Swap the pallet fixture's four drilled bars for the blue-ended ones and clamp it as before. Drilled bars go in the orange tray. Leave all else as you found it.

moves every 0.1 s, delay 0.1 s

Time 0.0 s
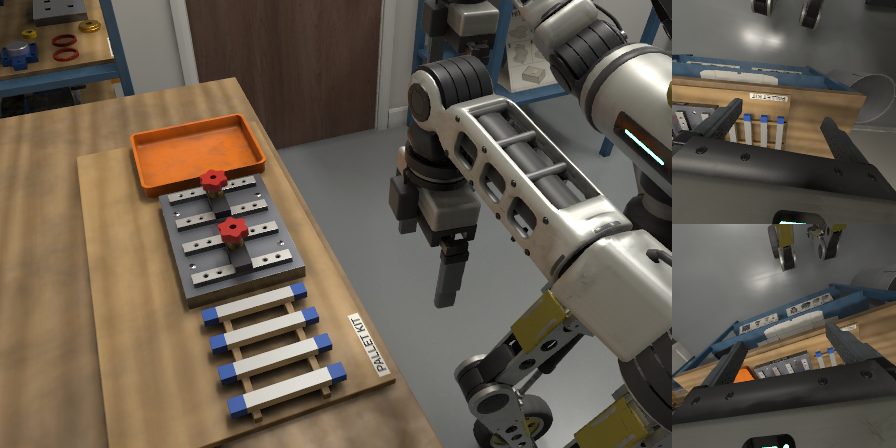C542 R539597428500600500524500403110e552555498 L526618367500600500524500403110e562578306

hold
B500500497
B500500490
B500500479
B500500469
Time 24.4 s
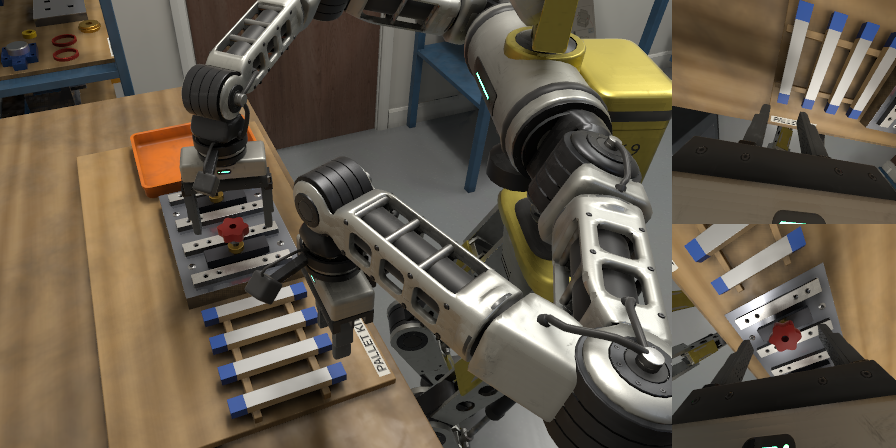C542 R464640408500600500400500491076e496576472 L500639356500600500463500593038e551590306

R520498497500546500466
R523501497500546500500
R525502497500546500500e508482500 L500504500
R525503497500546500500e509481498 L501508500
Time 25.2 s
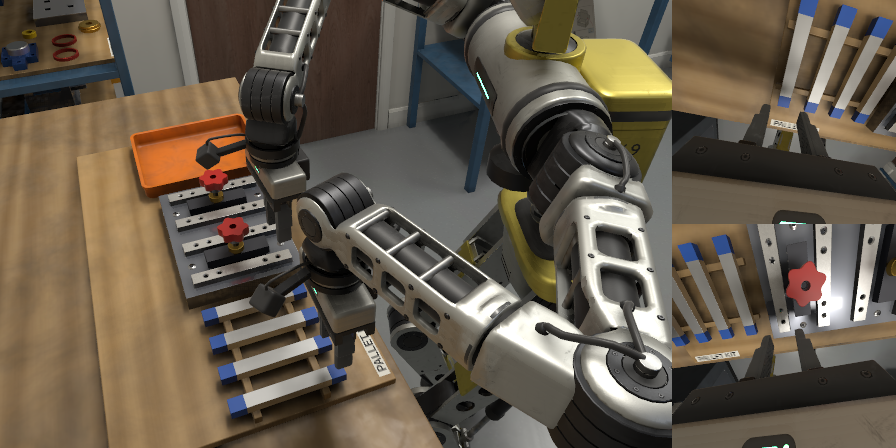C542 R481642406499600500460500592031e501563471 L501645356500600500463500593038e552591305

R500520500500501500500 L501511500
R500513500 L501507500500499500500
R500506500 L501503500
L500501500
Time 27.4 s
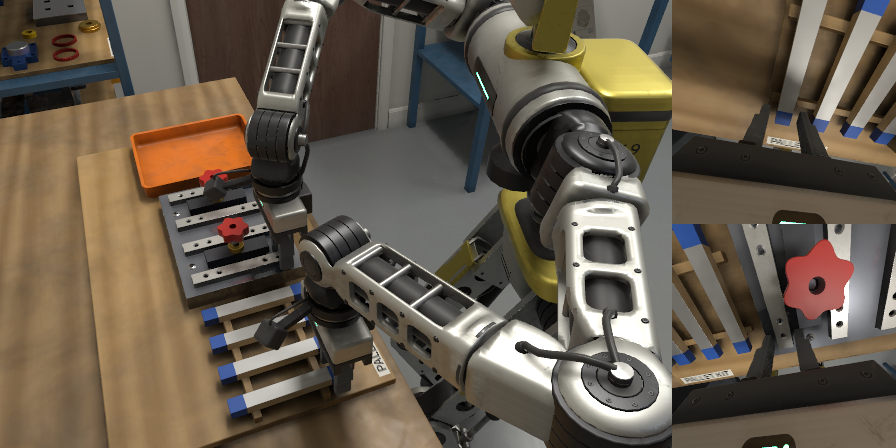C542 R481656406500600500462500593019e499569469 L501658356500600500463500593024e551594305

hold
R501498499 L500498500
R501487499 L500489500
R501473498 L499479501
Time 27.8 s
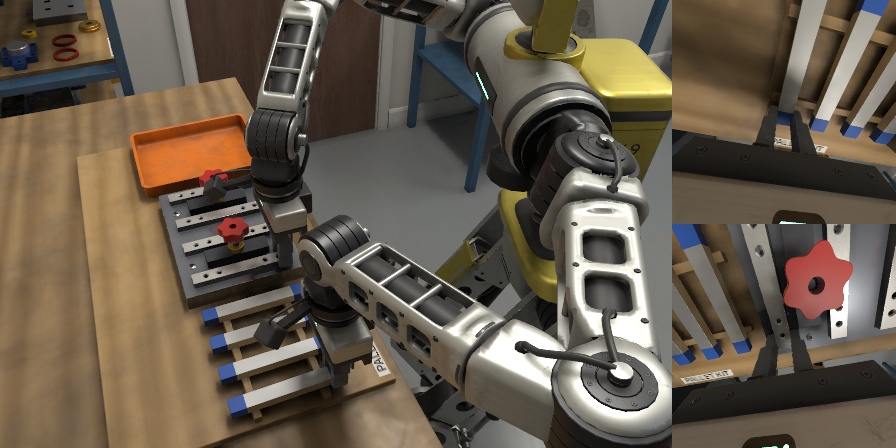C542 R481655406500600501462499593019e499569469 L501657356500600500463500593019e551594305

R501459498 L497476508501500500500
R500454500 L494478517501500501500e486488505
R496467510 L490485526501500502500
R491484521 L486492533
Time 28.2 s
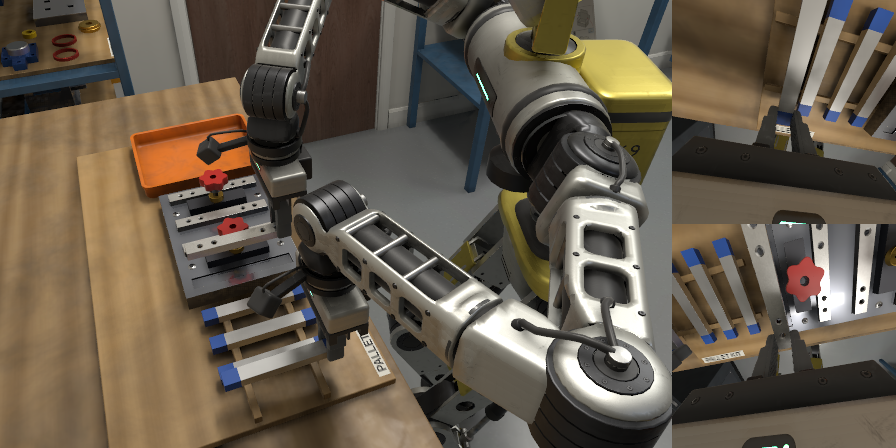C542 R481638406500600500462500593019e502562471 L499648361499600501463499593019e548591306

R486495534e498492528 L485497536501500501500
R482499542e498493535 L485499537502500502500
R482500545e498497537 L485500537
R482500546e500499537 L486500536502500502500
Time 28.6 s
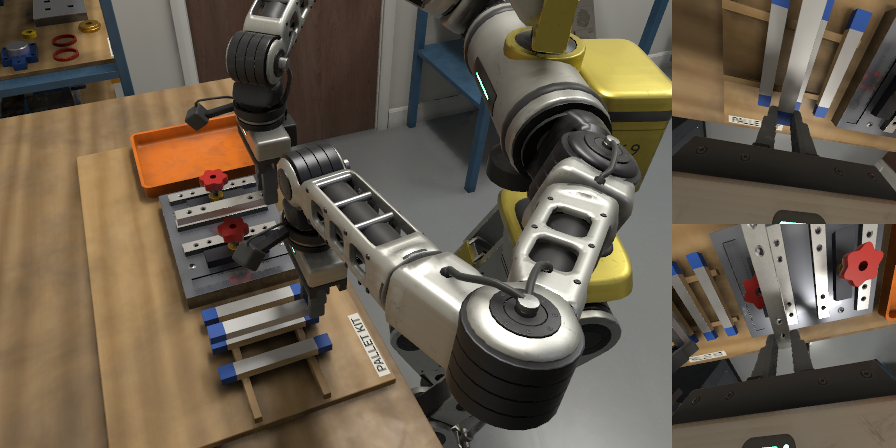C542 R475636421500600500462500593019e501559483 L492646377497600503463496593019e533587313

R481500546e502500536 L485499536
R481500546 L485499537502500502500
R482500546 L485500537
R481500546 L486501535501500502500
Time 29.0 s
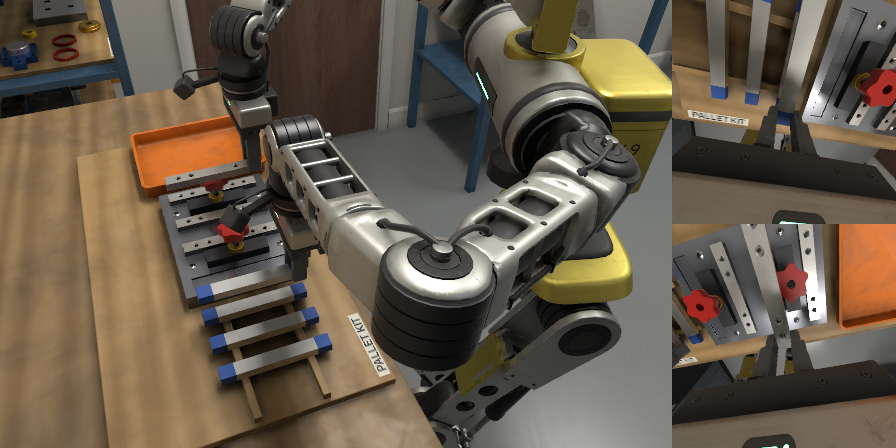C542 R466636441500600500462500593019e502559499 L486646393495600505463494593019e519584324

R481501545 L488503530501500502500
R482503545 L491505522501499502500
R482509543 L495510513
R484516539 L497512507501500501500
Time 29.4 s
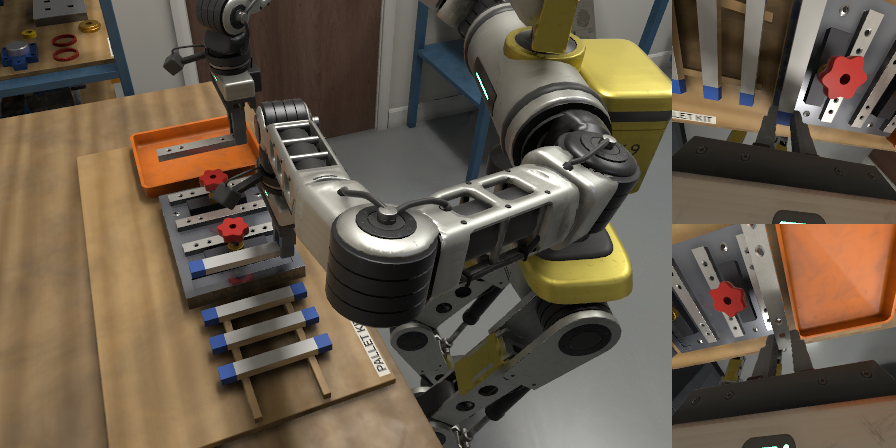C542 R458637461500600500462500593019e504562513 L481648405493600506462492592019e510584334

R488522529e499519518 L499509502
R493523517
R497521507
R499516501
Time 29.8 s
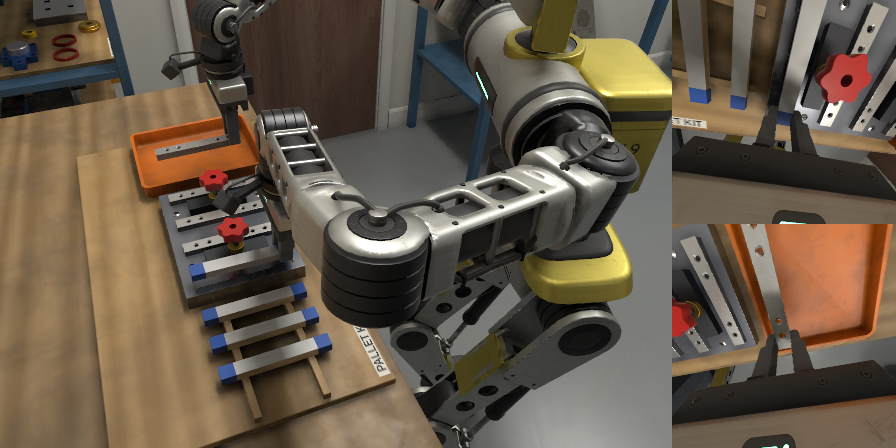C542 R454646472500600500462500593019e503569520 L480652406493600507462491592019e509586335

R500509499
hold
hold
hold
R500505500 L499504500500501500500
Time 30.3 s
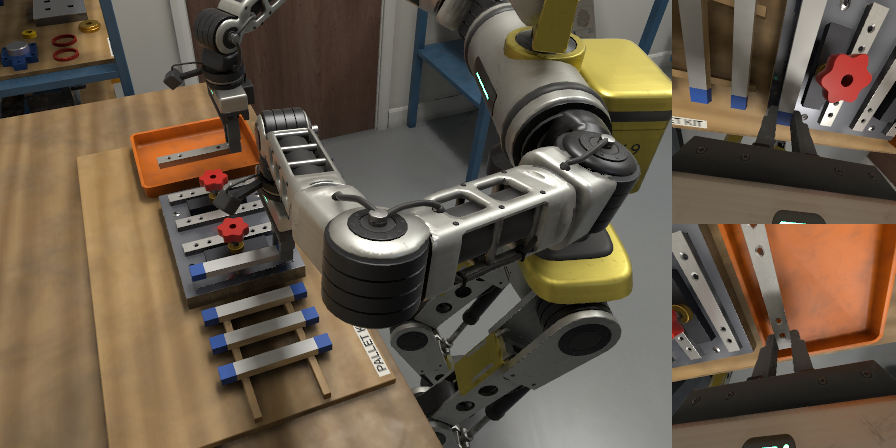C542 R454650472500600500462500593019e502572520 L481652406493600507463491592019e509586335

R499511501 L498507501
R499515501 L499507501
R500514500 L500505500
R500512500 L502503498499501500500
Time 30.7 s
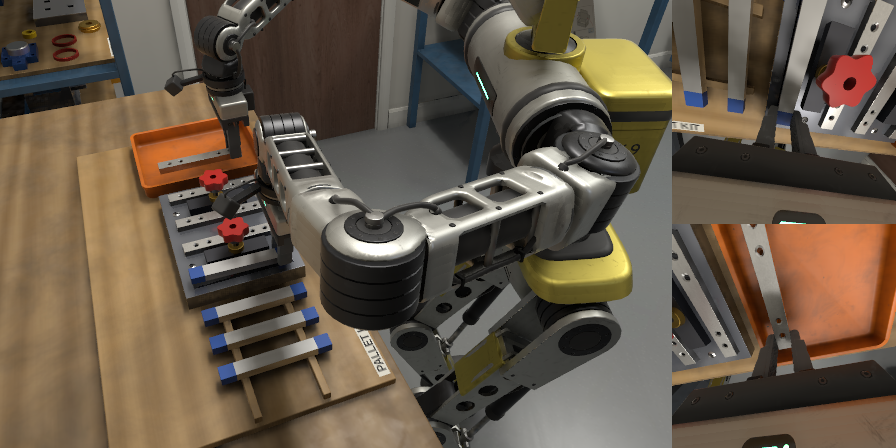C542 R453655472500600500462500593019e501574520 L480654406493600507463491593019e508588335

R500511500 L502501498497501500500
R500508500 L503501499495500498500
R500505500e499506502 L503502500493499496500
R500504500e499508503 L502502500496500495500
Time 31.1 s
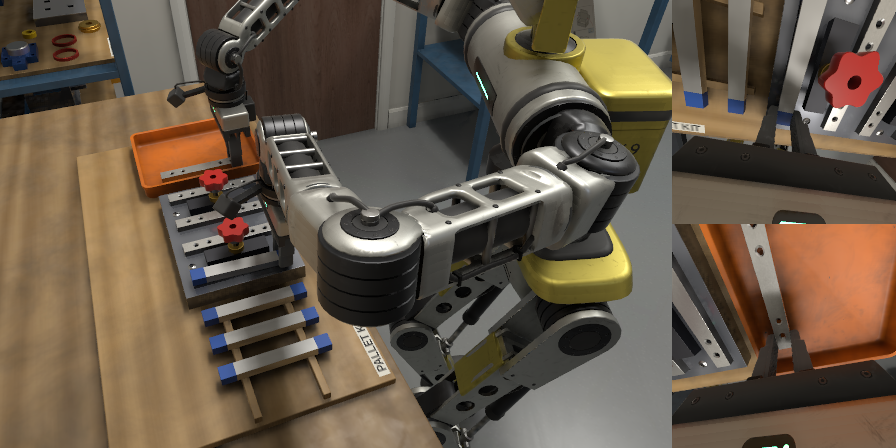C542 R453659472500600500462500593019e501576520 L481655406494600504464495593019e507587337

R500503500e500506503 L501502500499500495500
Re500504502 L501501500
L501500500500500499500
hold
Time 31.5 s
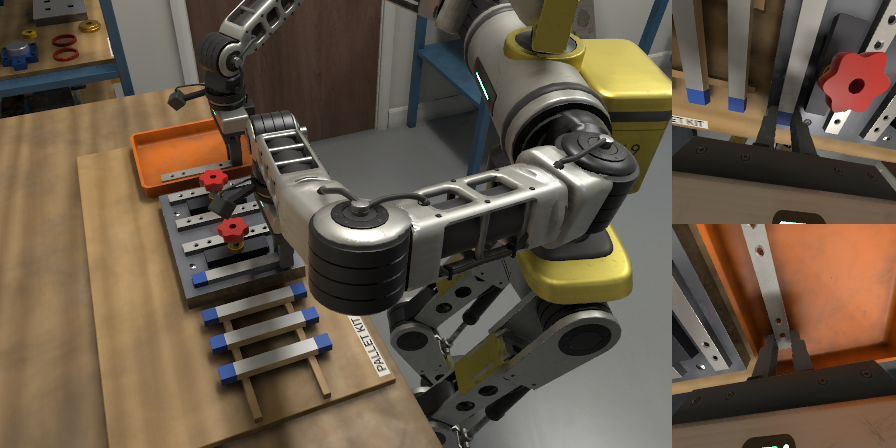C542 R453660472500600500462500593019e500578521 L481655406500600500463500593019e506588340

hold
R501501500500500500510 L501500500500500499510
R501501500500500500507 L501500500500500499507
R500500500
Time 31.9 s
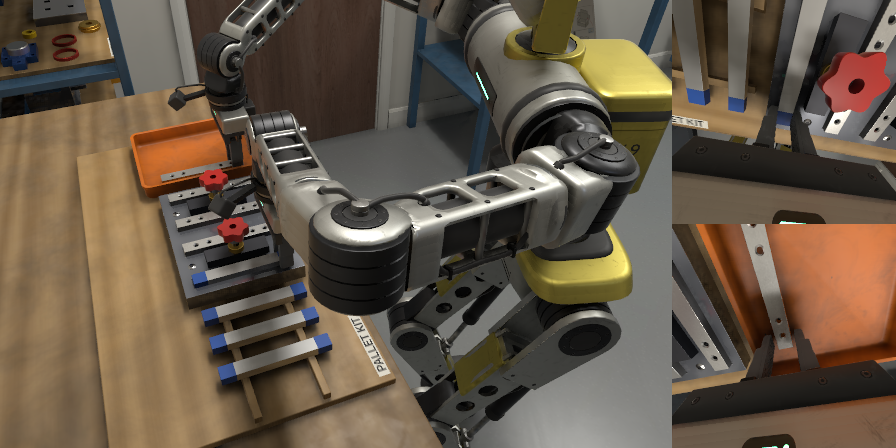C542 R454660472500600500462500593029e500579521 L481655406501600500463500593029e506588340

hold
hold
hold
hold
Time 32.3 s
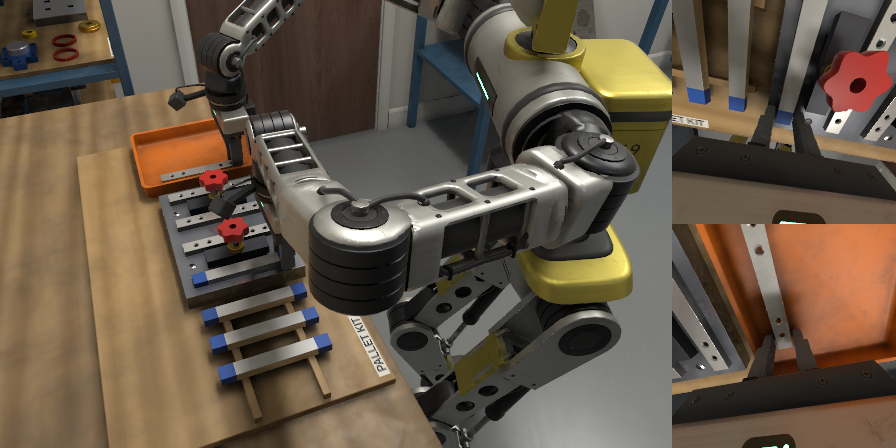C542 R453660472500600500462500593026e500579521 L481655406501600500463500593026e506588340

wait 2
R500487500 L500491500
R501473498500500500505 L500482499500500500512
R506466488 L504477490
R511469475 L508478479
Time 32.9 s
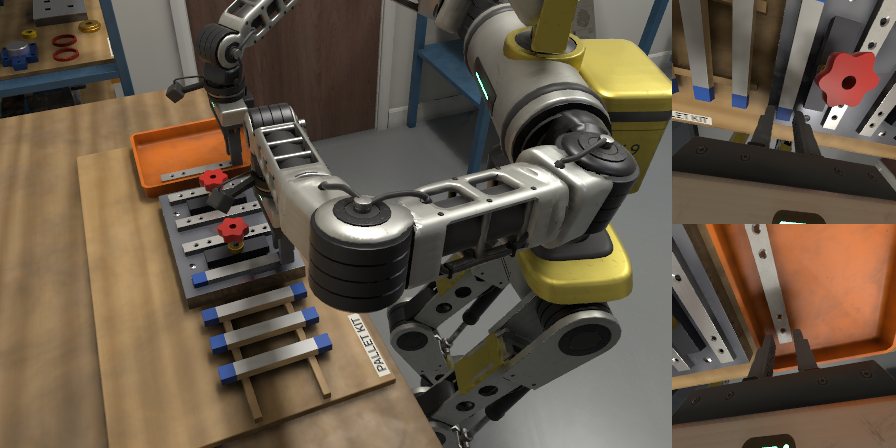C542 R454652471500600500462500593031e502574521 L481650406501600500463500593038e507585338

R516480459 L512485469
R520492449 L515493461
R522498444e491491464 L516498457500500500500
R523500443 L516500457
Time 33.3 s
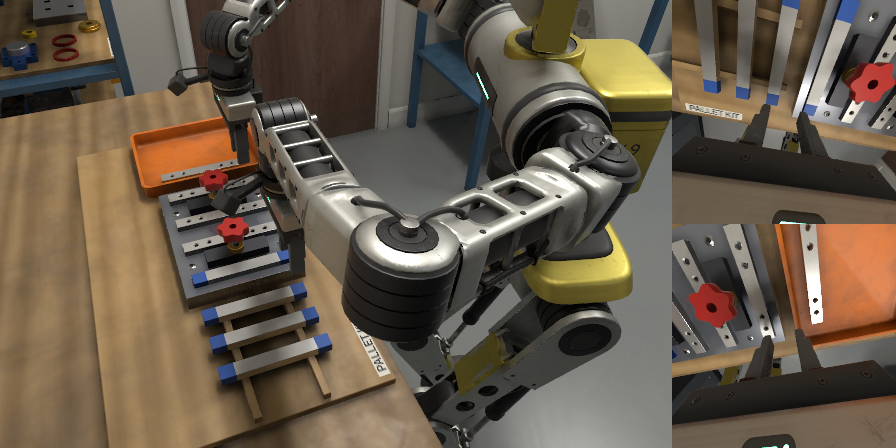C542 R460645456500600500462500593031e500571513 L486645393501600501463500593038e515584328

R524500444 L517500457e539503468
R522500446 L516500458
R518503454 L513503465
R514506465 L510507474499499500500
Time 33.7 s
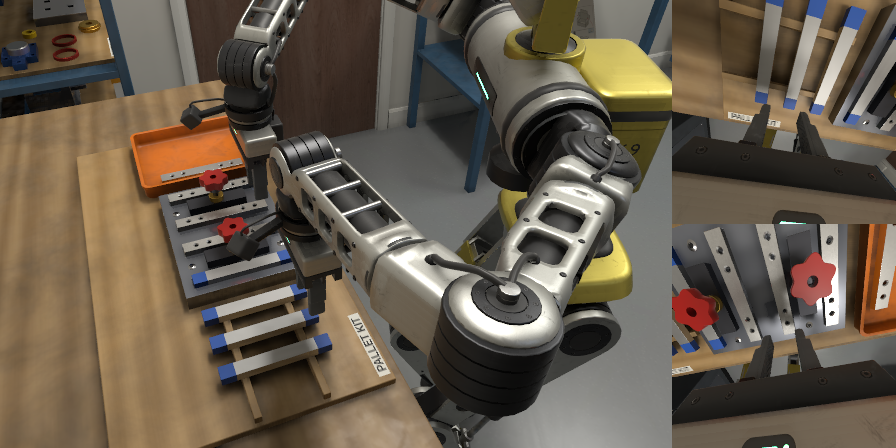C542 R470645431500600501462499593031e497568495 L493645375500600501463499593038e532586314

R508510482 L506509487
R502511495 L502510496
R500507500 L500507500
hold
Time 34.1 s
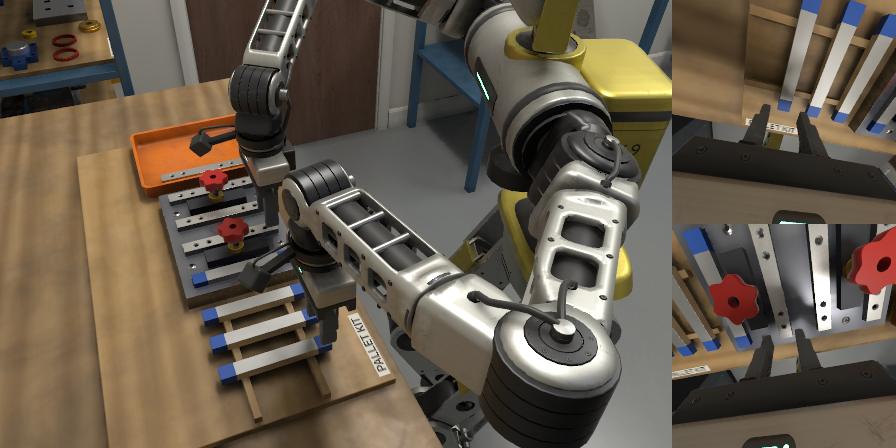C542 R474649422500600500462500593031e496570487 L496648368500600500462500593038e539589310

R500500500
hold
hold
hold
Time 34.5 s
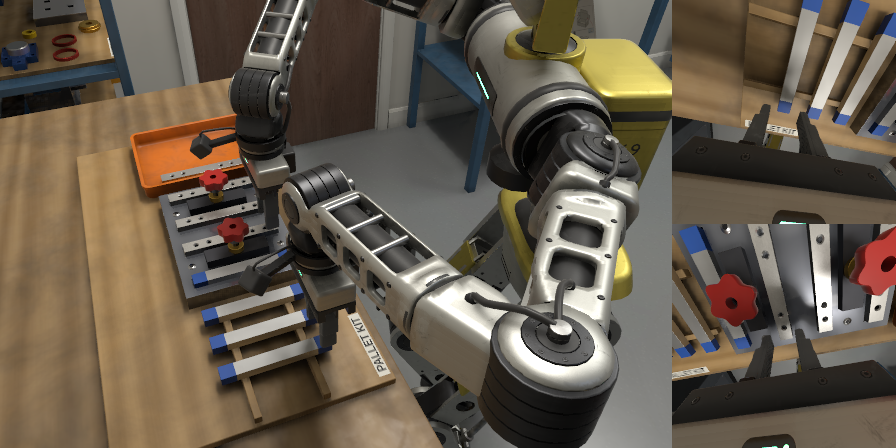C542 R474649422500600500462500593031e495571487 L496649368500600500462500593038e539589310

R500509500 L500513501
R500516500 L500525502500501500500
R499515500 L500522501
R500509500 L500511500
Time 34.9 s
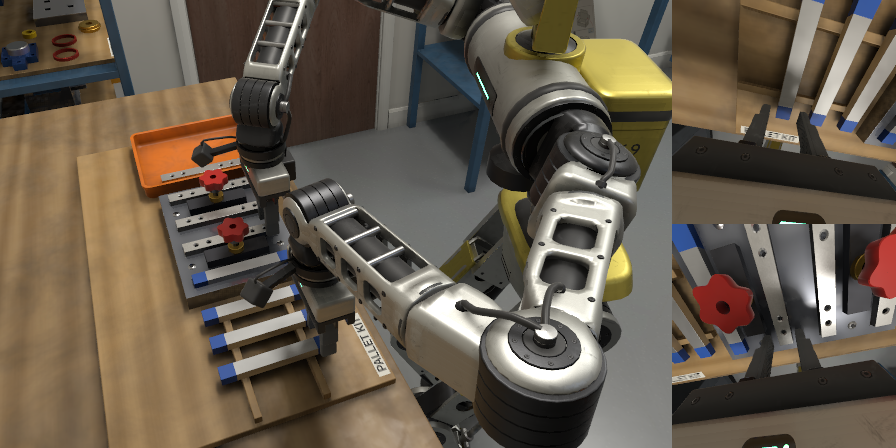C542 R474654422500600500462500593031e495572486 L496656368500600500463500593038e538591310

L501504500
R500501500 L500502500
hold
R500500500500500500469 L500500500500500500462
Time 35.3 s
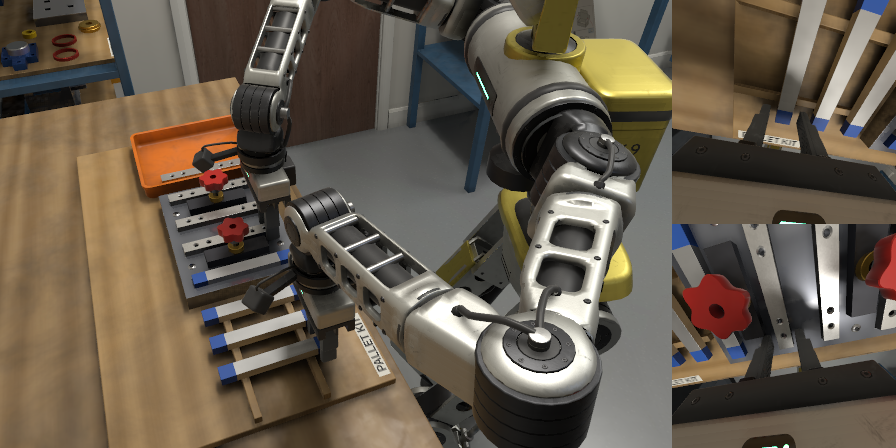C542 R474655422500600500462500593031e494574486 L496658368500600500463500593038e538592310

hold
hold
hold
R500498500 L500498500
R500490501 L500489500
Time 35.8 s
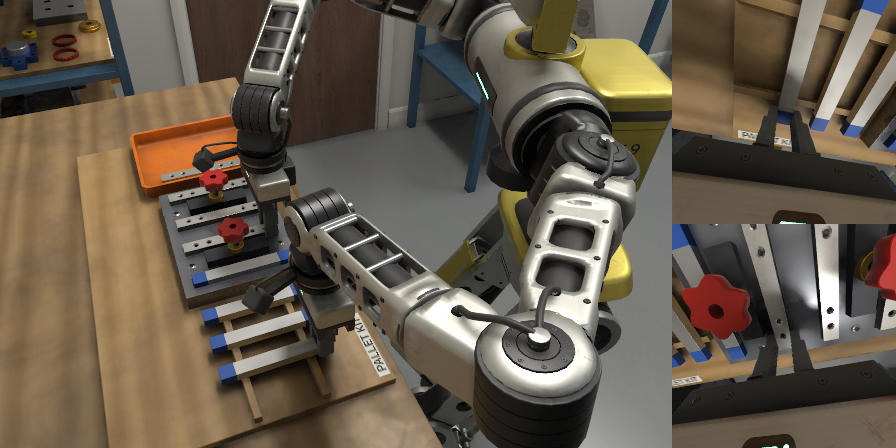C542 R474655422500600500462500593019e494574486 L496658368500600500463500593019e538592310

R499479502 L499478501
R498470506 L498470505501500501500
R496466511 L495466511e494485504
R492468520 L490467522501500501500e482483511
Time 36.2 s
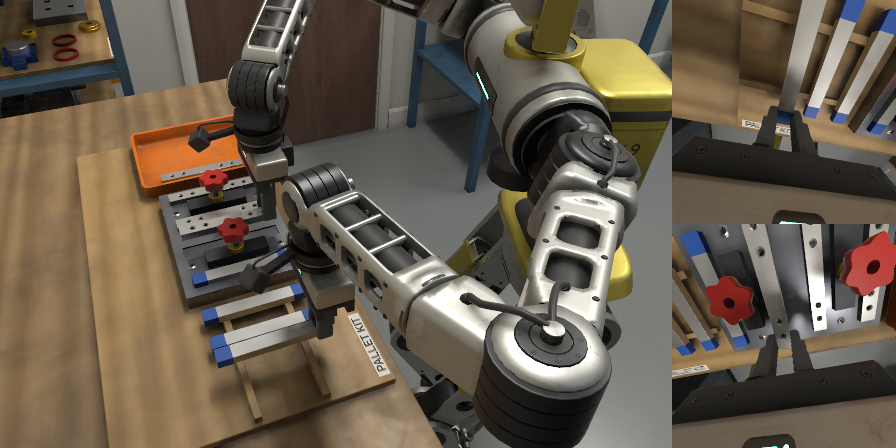C542 R474646424500600500462500593019e496570488 L496648370500600501463499593019e538590310

R487473530 L487471532501500502500e473483518
R484483538 L484479539501500502500e467482525
R483493541 L482486543501500502500
R483498543 L481493545
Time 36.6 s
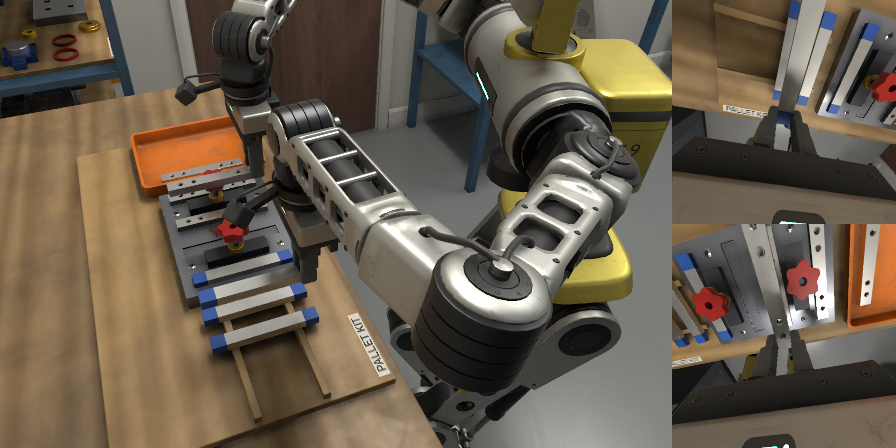C542 R468636438500600500462500593019e499565499 L490636384498600502463497593019e527582318

R482500544e507502529 L481498545502500502500
R482500543e508502527 L482500545
R482500543e508504526 L482500544502500502500
R482501543e508506524 L481500545502500502500
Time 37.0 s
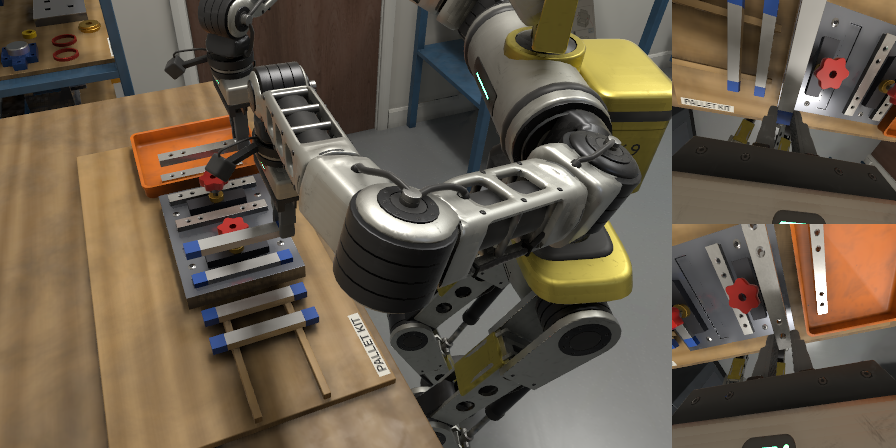C542 R460636456500600500462500593019e501566513 L481635404496600504463495593019e513578333

R483504543e507507522 L481500544502500502500
R484510541 L485503536501500502500
R485517537 L489508527501500502500
R489522526 L494524514
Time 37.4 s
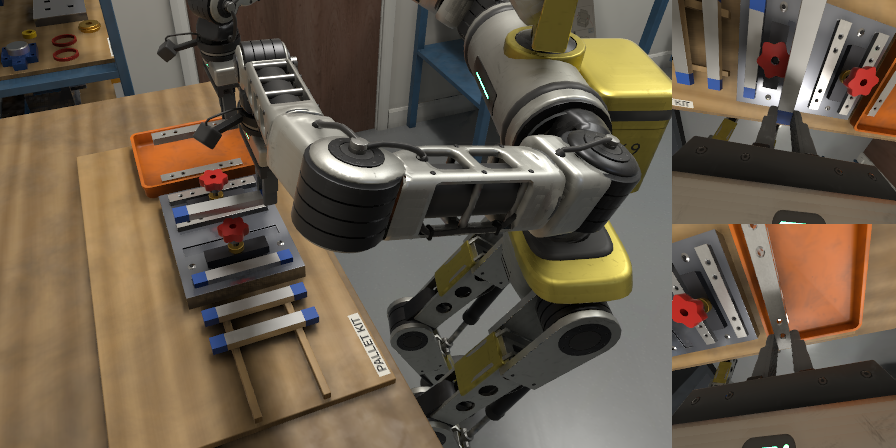C542 R453639475500600500462500593019e504570522 L474636421494600506463492593019e503578349

R494523514 L498538504
R497520505 L501534497
R499516502 L502521496
R500509500 L501509497
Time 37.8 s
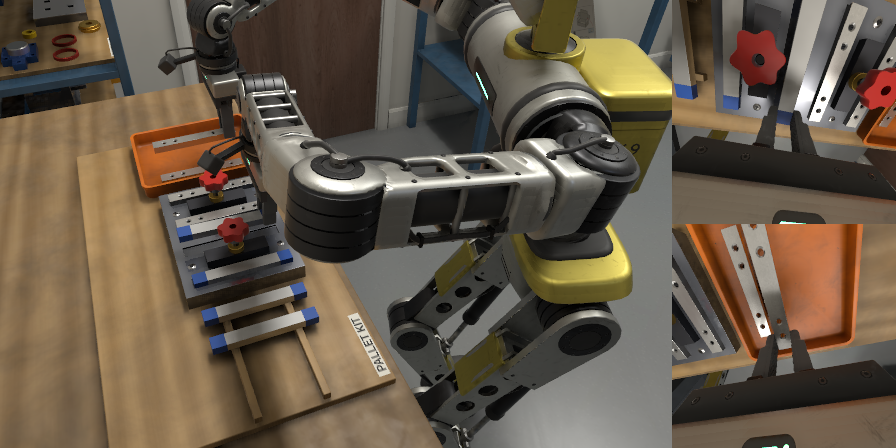C542 R450648481500600500462500593019e504575525 L473650423493600507464491593019e500584352

hold
hold
hold
R499505501 L500504500
R498511501 L501508500
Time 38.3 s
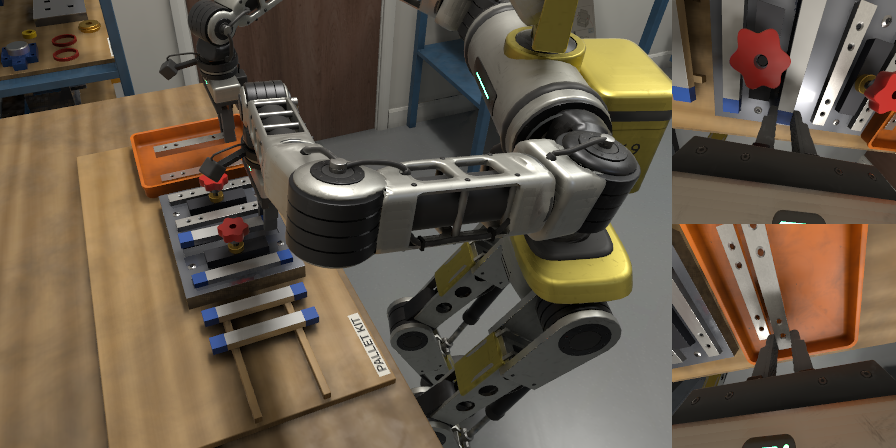C542 R450650480500600500462500593019e504576525 L473651422493600507463491593019e500585351

R498514500 L501509500
R499514500 L501505500
R500512500 L502502499499501500500
R500510500 L502501498498500500500
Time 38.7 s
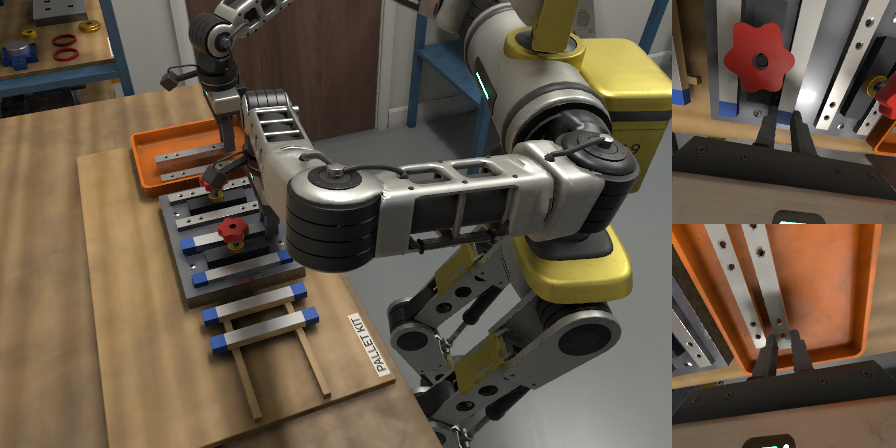C542 R449656481500600500462500593019e502579525 L474654422493600506464492593019e500587351

R500508500 L503501499495500498500
R500506500 L503502501493500496500
R500504500 L502502501496500495500
R500502500 L501501501500500496500
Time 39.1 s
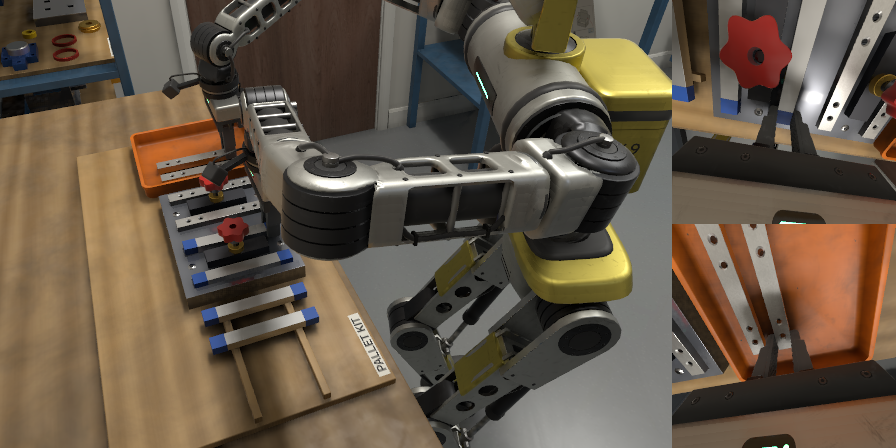C542 R449660481500600500462500593019e502581525 L474655422497600500463499593019e499587355

L501501501501500497500
hold
hold
L501500500
R500501500500500500510 L501500500500500499510
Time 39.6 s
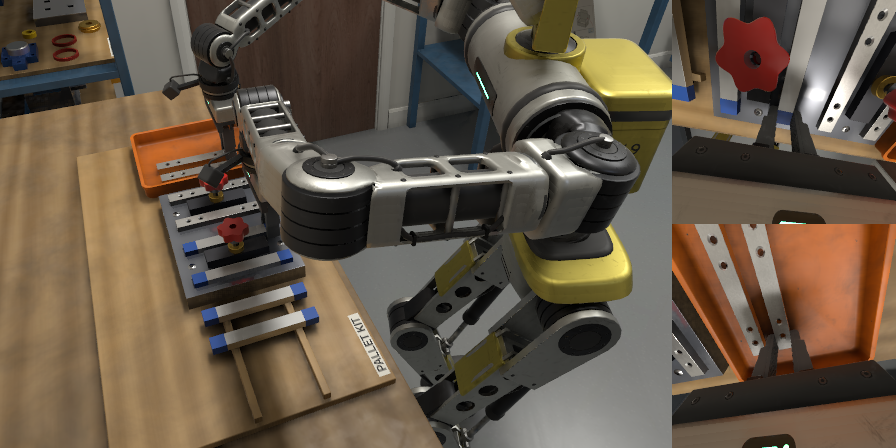C542 R449660481500600500462500593019e502581525 L474655422500600500463500593019e499587356

R500501500500500500507 L501500500500500499507
hold
hold
hold
hold
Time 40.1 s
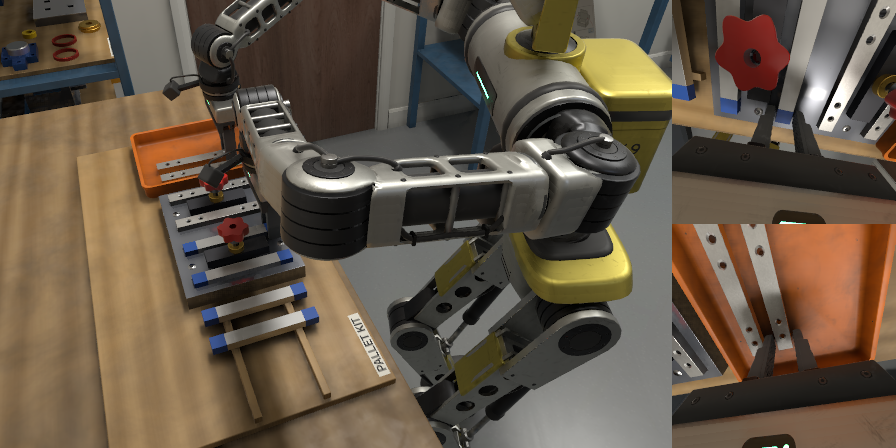C542 R449660481500600500462500593026e502581525 L475655422501600500463500593026e499587356

R500486500 L500492500
R501473498500500500505 L501483498500500500512
R505467489e504482497 L504477489
R510470478e501481491 L508477477
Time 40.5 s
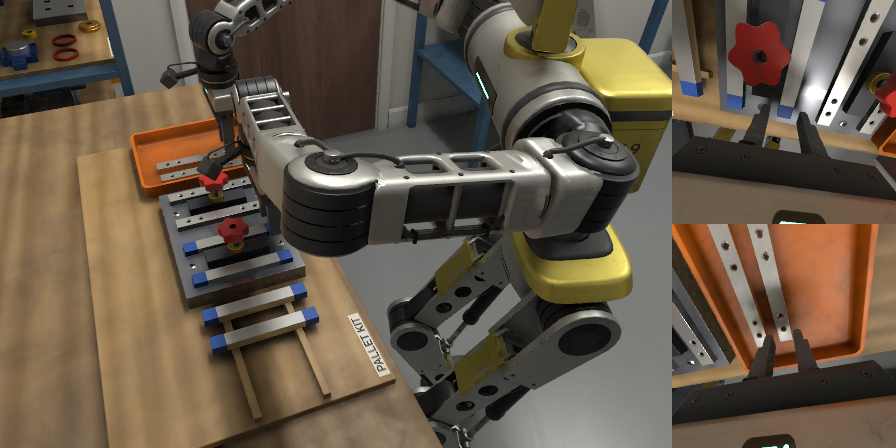C542 R450651479500600500462500593031e503577525 L475649421501600500463500593038e500585353

R515480464e497485485 L514484464
R519491455e493490479 L517493456
R521497450e491492474 L518498453500500500500
R522499449 L518500452
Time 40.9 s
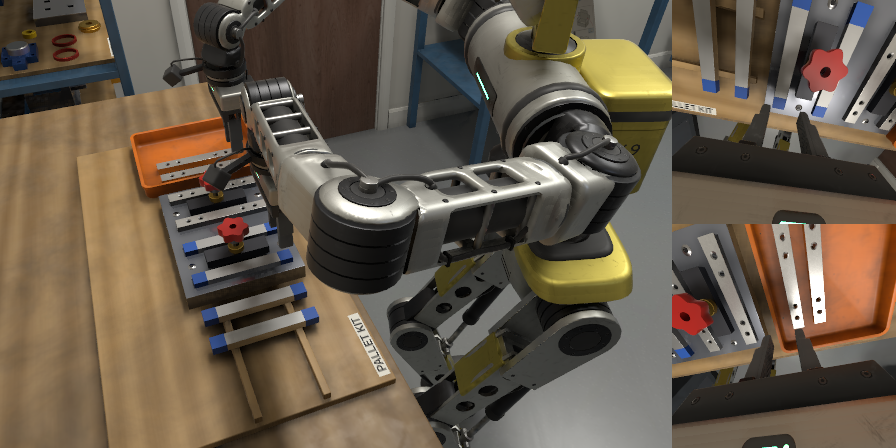C542 R456645464500600500462500593031e502572519 L481645405500600501463500593038e506582341

R522500449 L518500452
R521501451 L518501454499500500500e535503463
R518503459 L515503462e531503471
R513506470 L511506471e524504480
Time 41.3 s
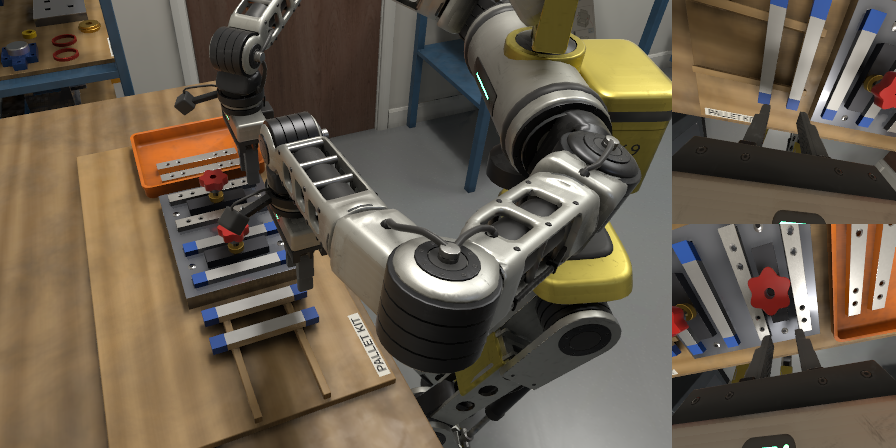C542 R466645442500600501462499593031e498570505 L489645385500600500463499593038e520584323

R506510483 L505509484
R502511494 L502510495
R500507500 L500507501
L500503501
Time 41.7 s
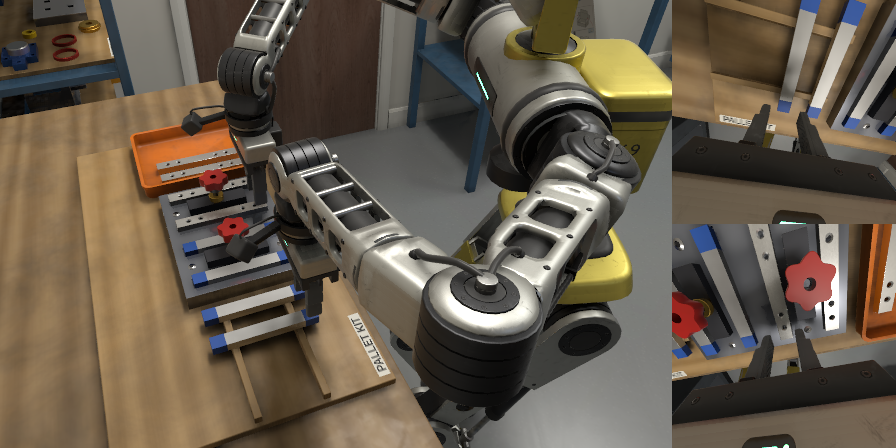C542 R469649436500600500462500593031e496571499 L491649379500600500463500593038e527586317

hold
L500500500
R500502501 L500502500
R500509501 L500513501500499500500
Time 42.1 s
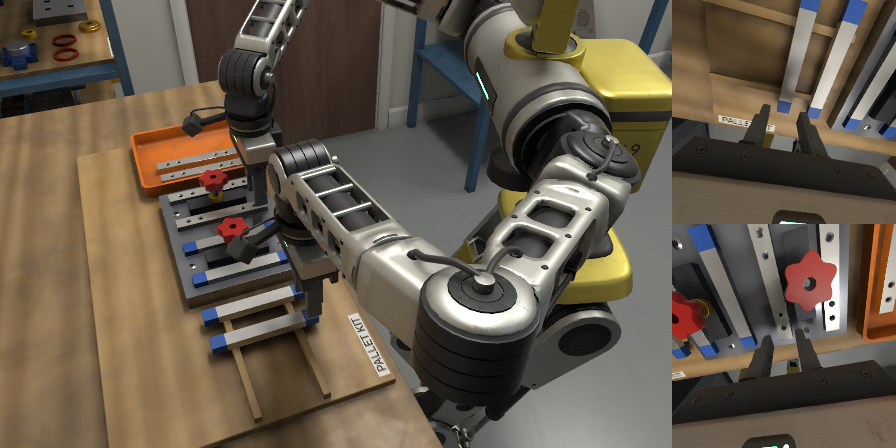C542 R469649436500600500462500593031e496571499 L491649379500600500463500593038e527586317

R500515500 L500523501
R499514499 L500521501
R499509500 L500512500
R500505500 L500504500
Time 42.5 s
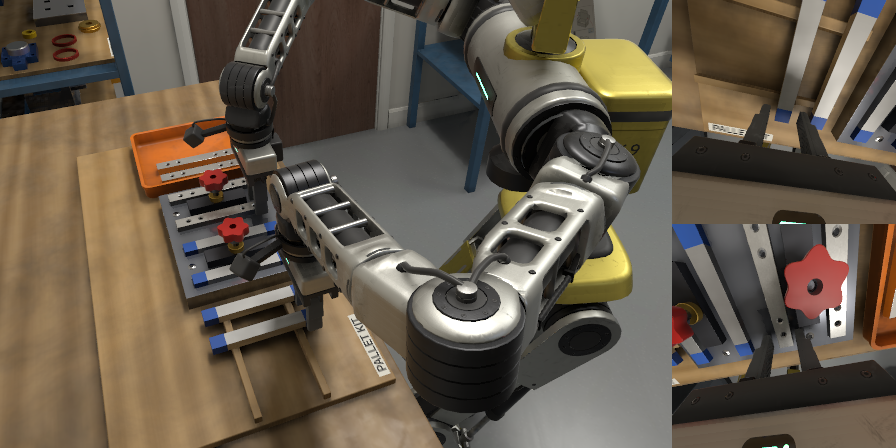C542 R468655436500600500462500593031e495574498 L491657380500600500462500593038e526589318

L500501500
R500500500
R500499500500500500469 L500500500500500500462
hold
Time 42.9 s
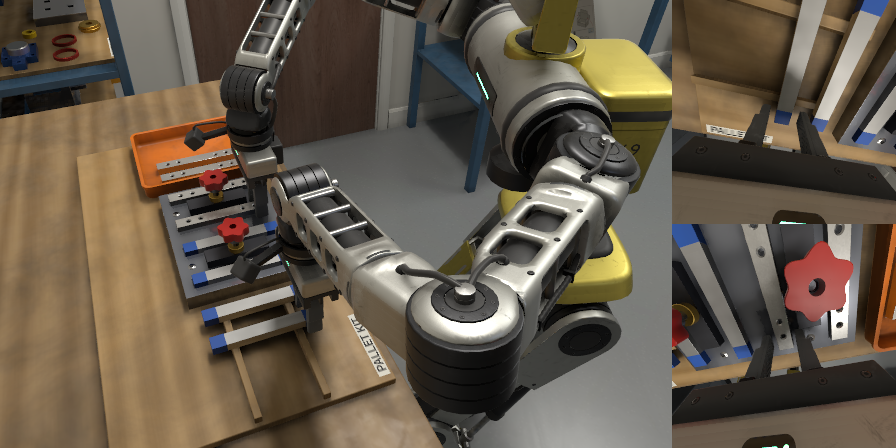C542 R468656436500600500462500593031e495574498 L491658380500600500462500593038e525589318

hold
hold
R500498500 L500498500
R501487499 L500489500
R501473498 L500478501
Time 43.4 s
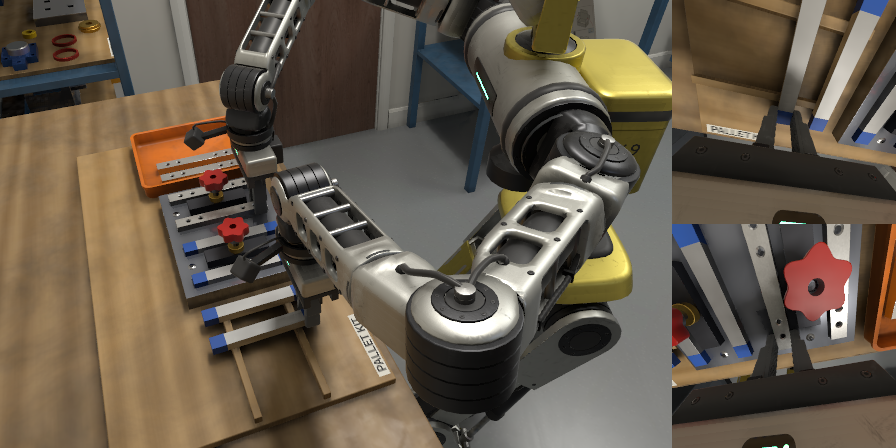C542 R469655436500600500462500593019e495574498 L491657380500600500462500593019e525589318

R501460498 L498469506501500501500
R500454500 L494464513
R495467512 L489465525501500501500e483480518
R489485526 L485470537501500502500
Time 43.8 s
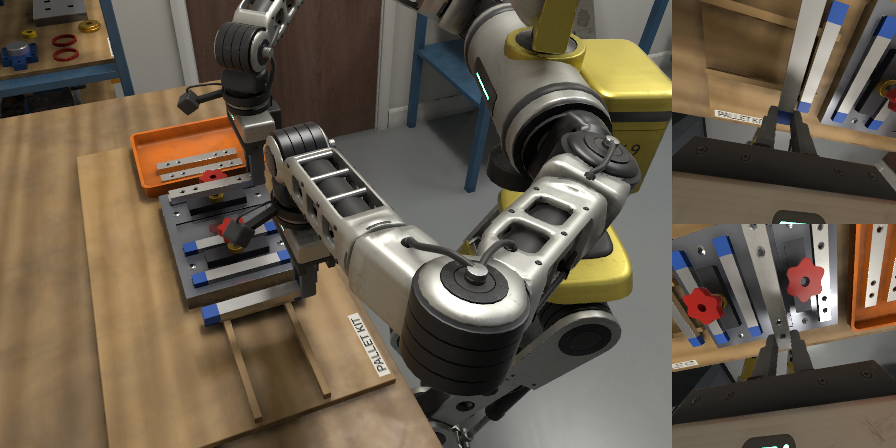C542 R468637437500600500462500593019e498566501 L489641386499600501462498593019e523582321

R483496539e507499527 L481480545501500502500
R480499547e509501531 L480489548501500502500
R479499551e509505532 L480495549502500502500
R478500552e509507530 L480498549
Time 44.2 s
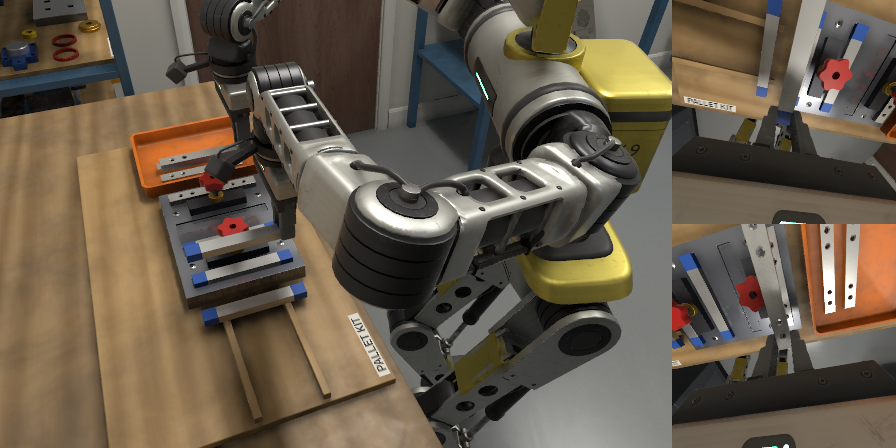C542 R461636453500600500462500593019e501566510 L481635403497600503463497593019e512578333

R478501552e509507527 L479500549502500502500
R478502552e509508524 L479502549
R479508551e507511521 L481511546502500503500
R480515546e504513516 L483521541
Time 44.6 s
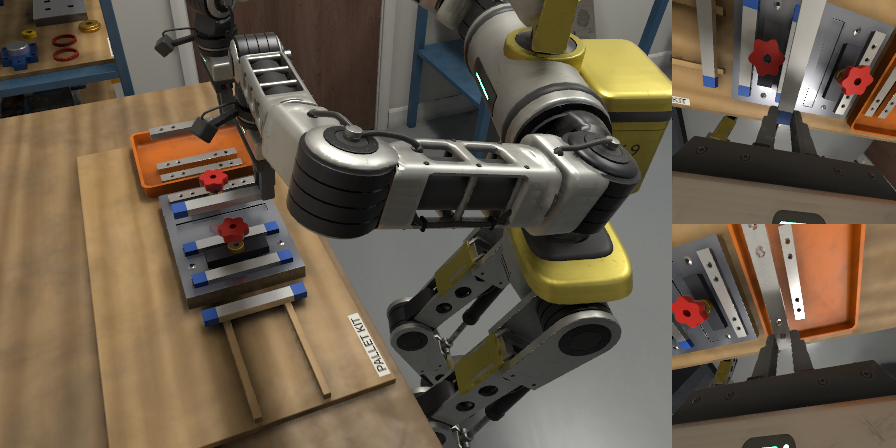C542 R451637476500600500462500593019e504570523 L473636425496600505463494593019e502577353

R486522533 L488527527501500502500
R491526520 L493529514501500502500
R496523508 L496524506
R499516502 L498517503
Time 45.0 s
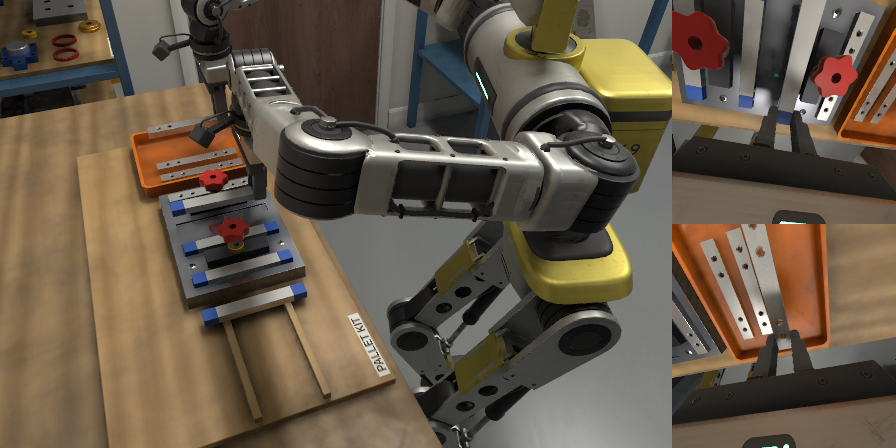C542 R446647489501600500462500593019e505576528 L468648436493600506463492592019e497583365

R500508500 L499509501
L500503501
R500500499
hold
R501501500 L500500499
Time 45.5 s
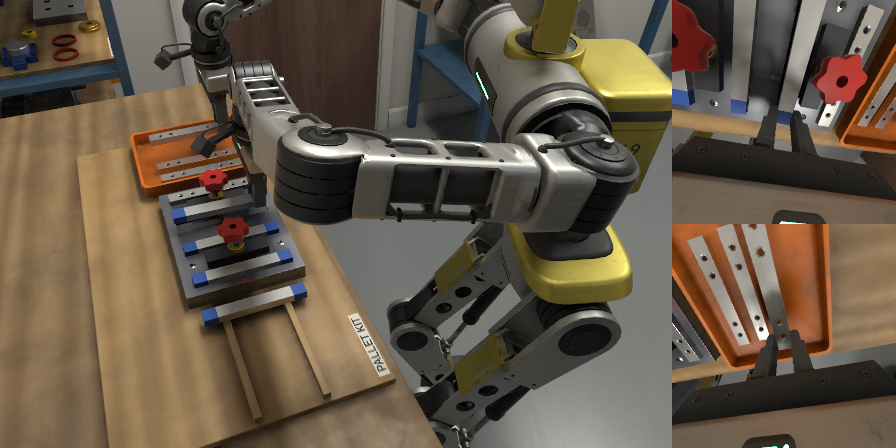C542 R446650489500600500462500593019e505578528 L468651436493600506463491592019e496585366

R502505499 L501504500500501500500
R503511498 L501508500
R502514499 L501508500
R500514500 L500505500
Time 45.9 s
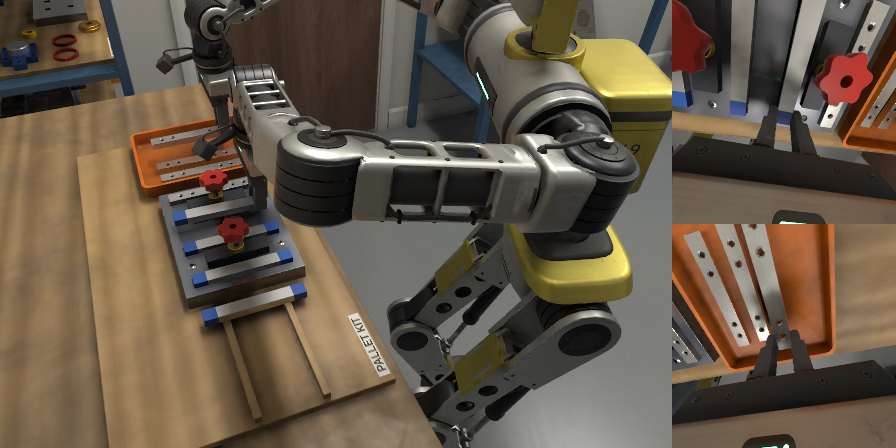C542 R446652489500600500462500593019e504579528 L468653436493600506464491593019e496586366

R500512500 L501503499499500500500
R500510499 L502501498498500500500
R500508500 L503501499496500498500
R500506500 L503501501493500496500
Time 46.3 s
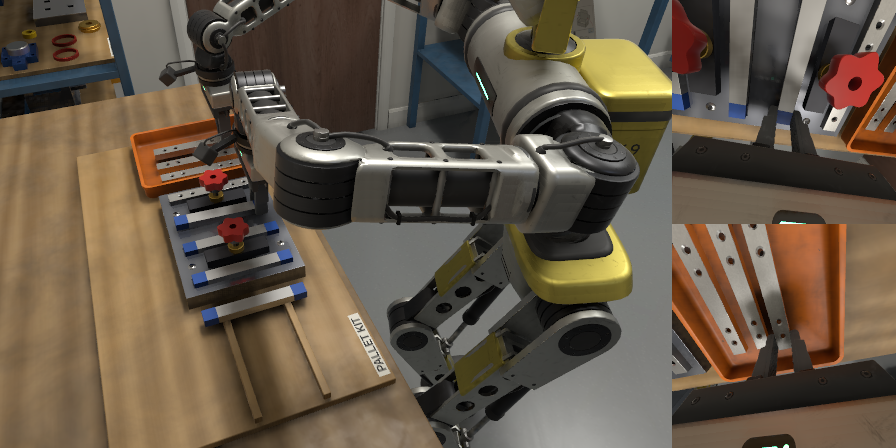C542 R446658489500600500462500593019e503582528 L468655436493600505464492593019e496587366

R500503500 L502502501495500495500
R500502500 L501502501500500496500
L501501500501500497500
hold
